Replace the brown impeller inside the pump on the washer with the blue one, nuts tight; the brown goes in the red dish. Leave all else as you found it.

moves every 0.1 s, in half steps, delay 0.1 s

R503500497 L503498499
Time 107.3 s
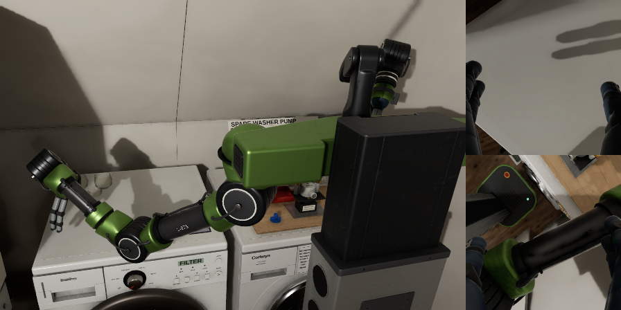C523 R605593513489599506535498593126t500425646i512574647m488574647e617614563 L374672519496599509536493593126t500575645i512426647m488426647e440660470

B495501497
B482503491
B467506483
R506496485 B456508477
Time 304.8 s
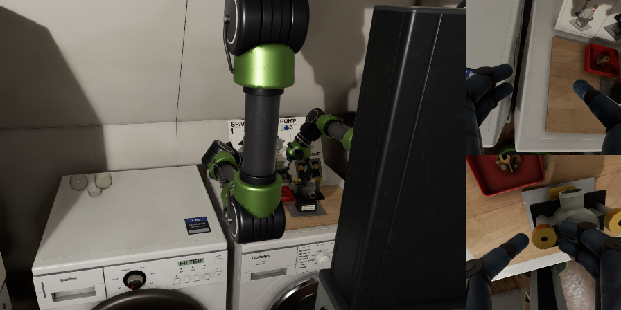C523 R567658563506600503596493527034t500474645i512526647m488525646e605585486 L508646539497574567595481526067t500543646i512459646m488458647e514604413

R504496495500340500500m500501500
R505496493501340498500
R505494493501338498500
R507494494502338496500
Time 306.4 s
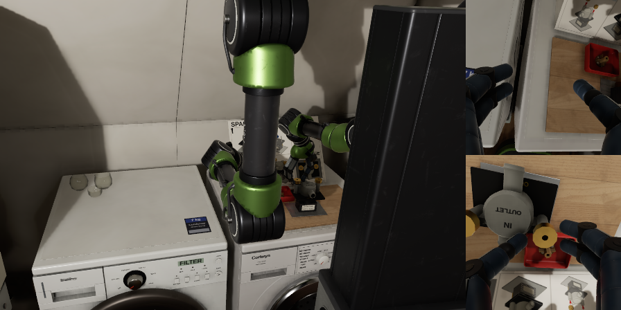C523 R567658564494600495421492439035t500474645i512526647m488526646e597587480 L508646539497574567595481526067t500543645i512459646m488458647e514604413

R500498500507364499500
R499498502506392500500
R499498502506430500500
hold
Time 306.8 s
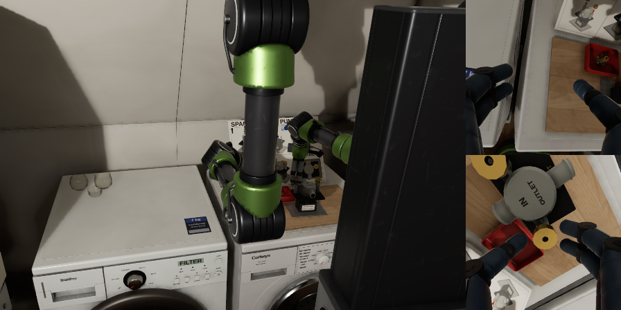C523 R566658564499600494481494402035t500474645i512526647m488526646e602592473 L508646539497574567595481526067t500543645i512459646m488458647e514604413

hold
hold
hold
hold
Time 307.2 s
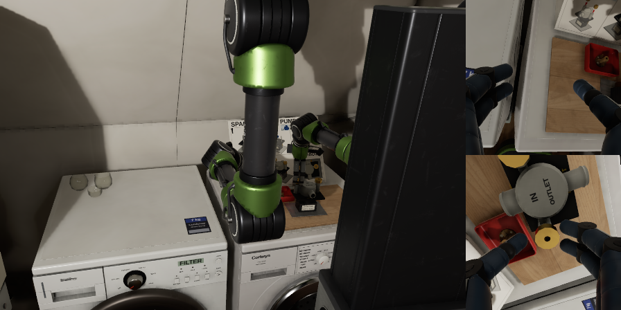C523 R566658565500600495492495400035t500474645i512526647m488526646e603593472 L508646539497574567595481526067t500543645i512459646m488458647e514604413

Rt500503500i500495499m500497500
Rt500504500m500491500
Rt500504500i500495500m500496500
Rt500504500i500496500m500496500
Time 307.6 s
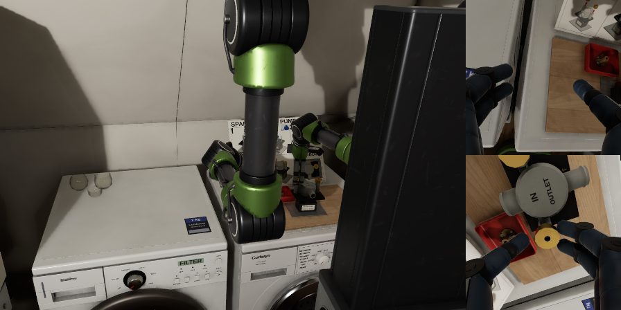C523 R566658565499600495492495400027t500477645i512522646m488520646e603593472 L508646539497574567595481526067t500543646i512459646m488458647e514604413

Rt500504500i500501500m500496500
Rt500504500
Rt500501500i500498500m500499500
Rt500504499i500494499m500497499
Rt500508496i500490497m500493497
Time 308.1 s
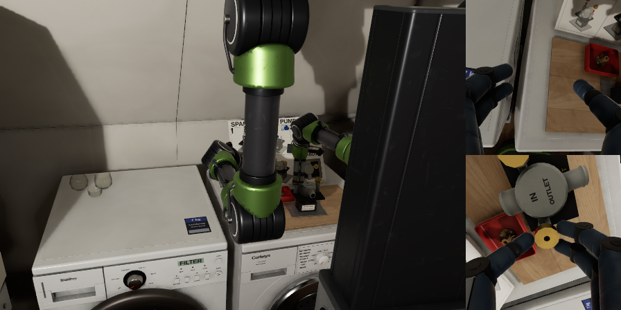C523 R566658565499600495492495400021t500482645i512521647m488519647e603593472 L508646539497574567595481526067t500543646i512459646m488458647e514604413

Rt500509496i500490497m500492497
R503498499500504500500t500509496i500488497m500491497
R503498499500522500500t500509497
R503500497500548500500
R503500497499584502500
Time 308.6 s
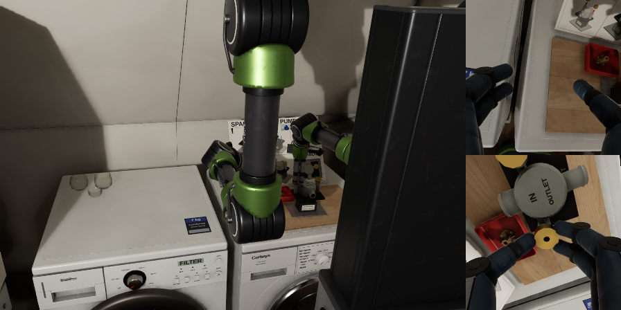C523 R566658564499600495486495401017t500484644i512519646m488517646e602592473 L508646539497574567595481526067t500543646i512459646m488458647e514604413

R506500496499614502500i500490497
R506500496500634500500
R507500494501644498500
R507500494501648498500
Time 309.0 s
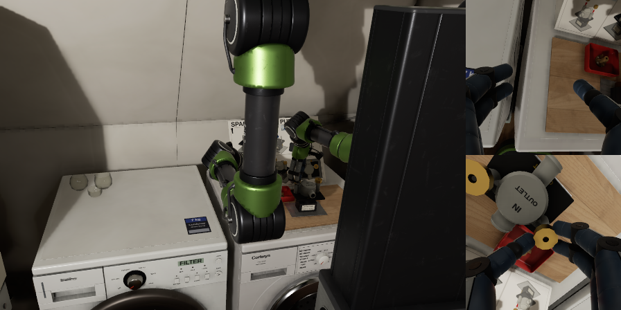C523 R567658564495600496432493427017t500483644i512519646m488517646e597587479 L508646539497574567595481526067t500543645i512459646m488458647e514604413

R506500492501650498500
R506500492500650500500
R506500490499650502500
R505500489497650501500
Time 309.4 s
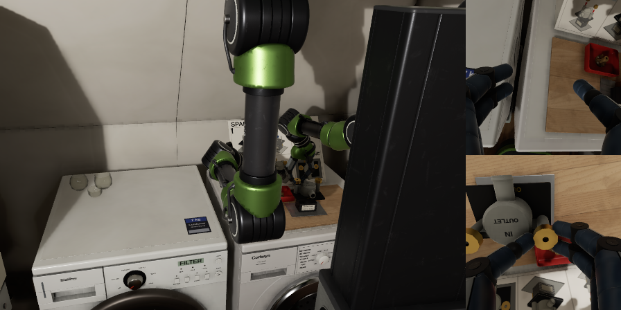C523 R567658564493600502400493499017t500483644i512518646m488516646e592578490 L508646539497574567595481526067t500543646i512459646m488458647e514604413

R505500489497650501500
R503500488497650503500
R503500488497650503500
R501500487496650505500
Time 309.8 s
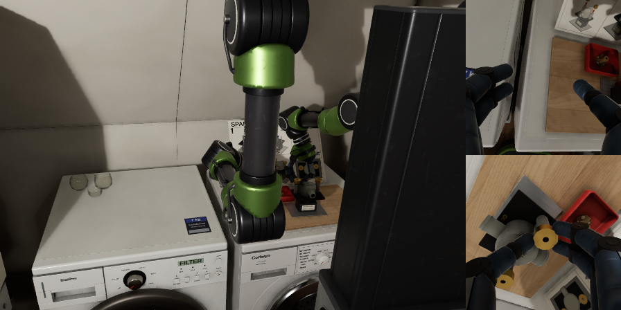C523 R567658563495600507431492572017t500483644i512518646m488516646e592568500 L508646539497574567595481526067t500543646i512459646m488458647e514604413

R500500489496650505500
R498500488496650505500
R497500490496650505500
R497500492496650505500
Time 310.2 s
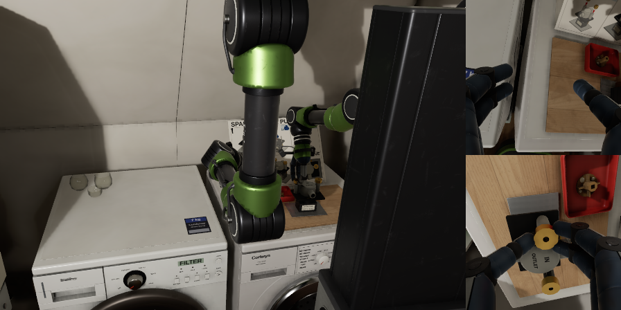C523 R567658563501600508505492599017t500483644i512519646m488516646e597572499 L508646539497574567595481526067t500543646i512459646m488458647e514604413

R497500492496650505500
R496500494496650505500
R495500496498650506500
R495500496498650506500
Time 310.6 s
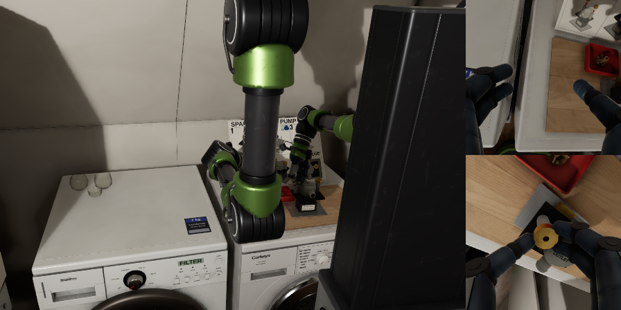C523 R566658563506600504576493564017t500483644i512519646m488516646e604582490 L508646539497574567595481526067t500543646i512459646m488458647e514604413

R497500497500650504500
R496500498500652504500
R496500498502648505500
R497500501502628505500
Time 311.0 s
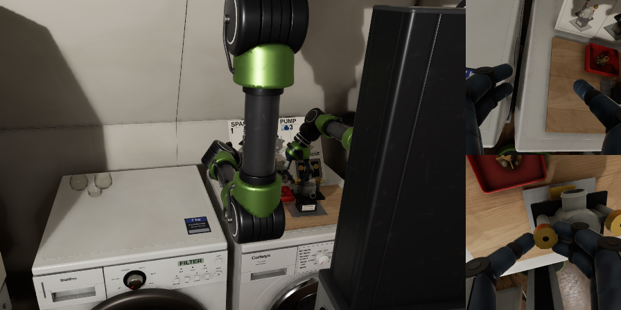C523 R566658563507600498599493488017t500483644i512519646m488516646e607590479 L508646539497574567595481526067t500543646i512459646m488458647e514604413

R497500501505602504500
R497500501503566503500
R498500499504534502500
hold
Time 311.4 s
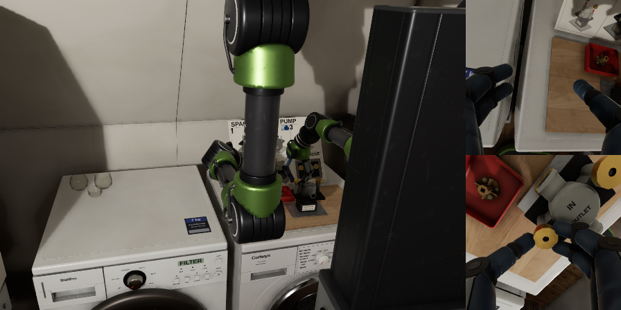C523 R566658563504600496580494440017t500483644i512519646m488516646e607593474 L508646539497574567595481526067t500543646i512459646m488458647e514604413

hold
hold
hold
R499500497502498501500t500507498i500492498m500495499
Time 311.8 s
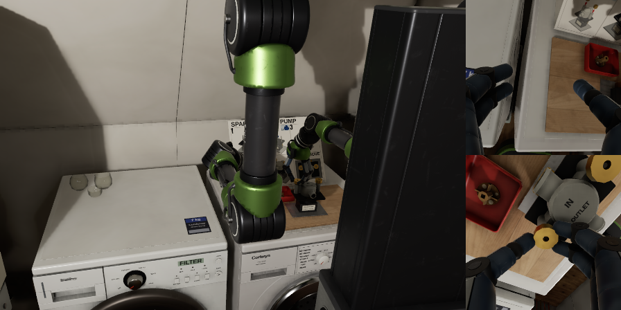C523 R566658563504600496577495437017t500483644i512519646m488516646e607593473 L508646539497574567595481526067t500543646i512459646m488458647e514604413

R499500497500490500500t500502499i500497499m500498499
R500498496500470500500t500499500i500501500m500501500
R500498496500444500500t500498500i500502500m500502500
R502496494500408500500t500497500i500503500m500503500
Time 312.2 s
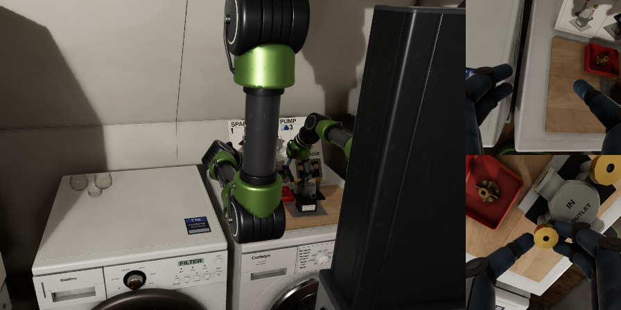C523 R566659563505600497585494448021t500481644i512521647m488517646e607593474 L508646539497574567595481526067t500543645i512459646m488458647e514604413

R504494495502376501500t500496500i500504500m500505500
R506494496502356501500t500494501i500504500m500507501
R504494495501344503500t500495501
R504496495499340502500t500496501
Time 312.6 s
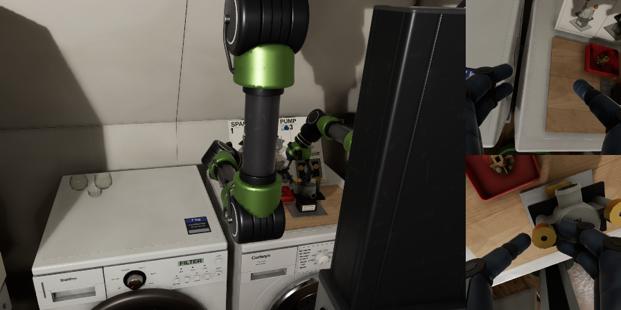C523 R567658562507600502598493517032t500476645i512525647m488524647e606588483 L508646539497574567595481526067t500543646i512459646m488458647e514604413

R504496495499340502500m500502500
R504496495499340502500
R504494495500340500500t500499500
R504494495501338498500
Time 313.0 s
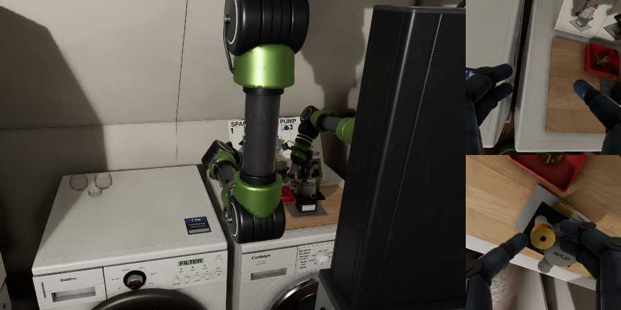C523 R567658563502600507550493586035t500474645i512526647m488526647e601577495 L508646539497574567595481526067t500543645i512459646m488458647e514604413

R504494495502338496500
R506496496500338496500
R505496498500340494500
R507496499500340494500
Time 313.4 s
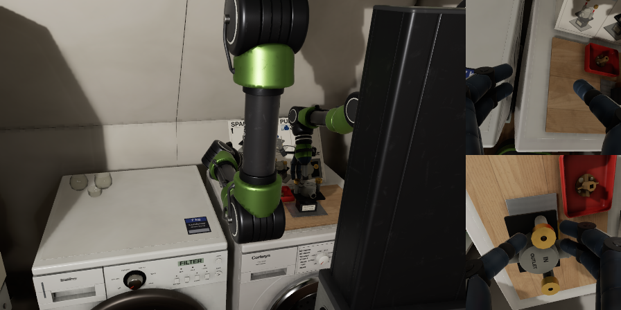C523 R568658563496600508465491593035t500473645i512526647m488526647e595569500 L508646539497574567595481526067t500543646i512459646m488458647e514604413

R504496500499338493500
R504496500499338493500
R503496503501338492500
R501498503500338494500
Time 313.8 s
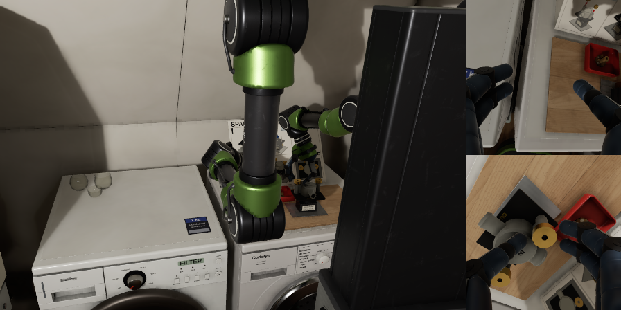C523 R568658563492600502406492533035t500473645i512526647m488526647e592575494 L508646539497574567595481526067t500543645i512459646m488458647e514604413

R501496503502338494500
R499496502502338494500
R499496502504338495500
R499498502505338498500
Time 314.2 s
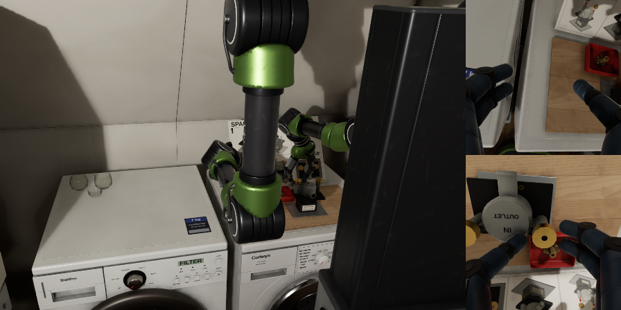C523 R567658564494600495415493448035t500473645i512526647m488526647e596585482 L508646539497574567595481526067t500543645i512459646m488458647e514604413

R499500502504342500500
R499500502506364500500
R499498502506392500500
R499498502506430500500
